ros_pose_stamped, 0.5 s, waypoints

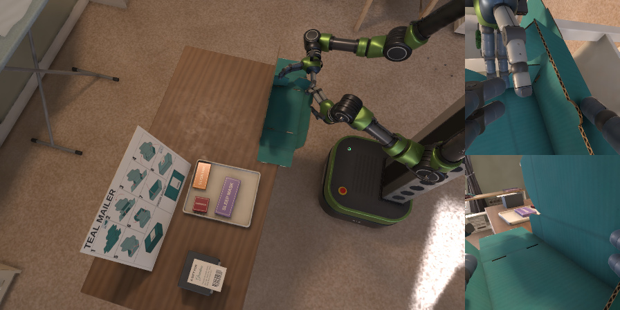R 576 -37 86, 42 91 -3, 91 -42 -4, 118, tips 0 -68 146, 12 67 146, -12 67 146. L 495 23 86, 59 -63 -50, -34 37 -87, 66, tips 0 43 145, 12 -40 147, -12 -41 147. Base. Camera 602 766 1197, 11 -36 -93, -96 -27 -1
right_pose: {position: {x: 0.5760, y: -0.0374, z: 0.0865}, orientation: {x: -0.614, y: -0.374, z: -0.577, w: 0.387}}
right_gripper: {position: 0.1184}
right_thumb: {thumb_x: 0.0000, thumb_y: -0.0685, thumb_z: 0.1456}
right_index: {index_x: 0.0115, index_y: 0.0669, index_z: 0.1465}
right_middle: {middle_x: -0.0115, middle_y: 0.0671, middle_z: 0.1464}
left_pose: {position: {x: 0.4955, y: 0.0234, z: 0.0859}, orientation: {x: -0.316, y: 0.806, z: -0.466, w: 0.186}}
left_gripper: {position: 0.0663}
left_thumb: {thumb_x: 0.0000, thumb_y: 0.0429, thumb_z: 0.1454}
left_index: {index_x: 0.0115, index_y: -0.0403, index_z: 0.1470}
left_middle: {middle_x: -0.0115, middle_y: -0.0408, middle_z: 0.1467}
base: {forward: 0.0000, left: 0.0000, turn_left: 0.000}

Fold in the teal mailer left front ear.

right_pose: {position: {x: 0.5788, y: -0.0381, z: 0.0812}, orientation: {x: -0.611, y: -0.379, z: -0.577, w: 0.387}}
right_gripper: {position: 0.1206}
right_index: {index_x: 0.0115, index_y: 0.0673, index_z: 0.1463}
right_middle: {middle_x: -0.0115, middle_y: 0.0716, middle_z: 0.1448}
left_pose: {position: {x: 0.5196, y: 0.0244, z: 0.0967}, orientation: {x: -0.316, y: 0.806, z: -0.465, w: 0.186}}
left_gripper: {position: 0.0652}
left_thumb: {thumb_x: 0.0000, thumb_y: 0.0414, thumb_z: 0.1453}
left_index: {index_x: 0.0115, index_y: -0.0406, index_z: 0.1470}
left_middle: {middle_x: -0.0115, middle_y: -0.0409, middle_z: 0.1468}
base: {forward: 0.0001, left: 0.0001, turn_left: 0.000}
